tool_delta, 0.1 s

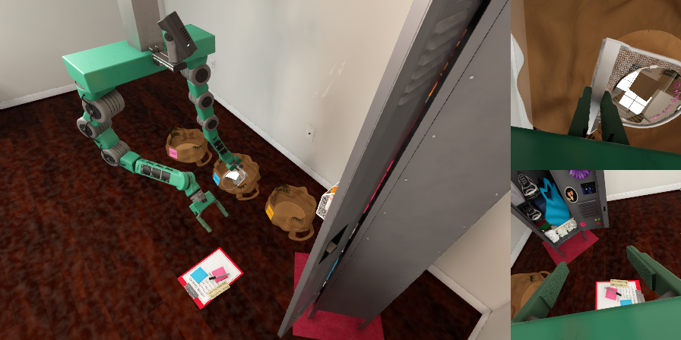R -96 1148 790, 65 58 -50, -61 0 -79, 104. L -7 1586 1584, 42 84 35, -65 54 -54, 16. Base. Camera 1709, 5 71 70, 100 -7 0

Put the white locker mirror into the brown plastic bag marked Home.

R500500500 L500500500500500500520 B500500500
